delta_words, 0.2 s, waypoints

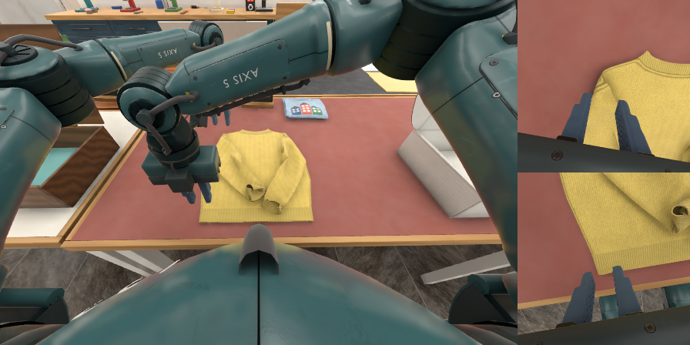R -125 309 203, 0 100 -1, 100 0 6, 23. L -118 303 483, 0 100 0, 100 0 -10, 30. Base. Head 0 49. Camera 381, 0 75 66, 100 0 0

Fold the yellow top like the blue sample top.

R down 15 tipaway 0 close 1 L down 15 near 10 cw 1 close 3 B499500500
